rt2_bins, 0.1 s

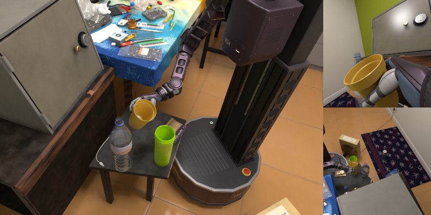R 452 -48 237, 62 63 -48, 79 -50 36, 81, tips 13 -11 103, 18 85 105, 4 80 106, -11 79 102, -23 90 84. Camera 698 609 1041, -31 -60 -73, -92 39 6

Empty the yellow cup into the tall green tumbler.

0 129 121 121 142 135 117 45 128 128 128 128 128 128 128 128 128 128 128 128 128 128 128
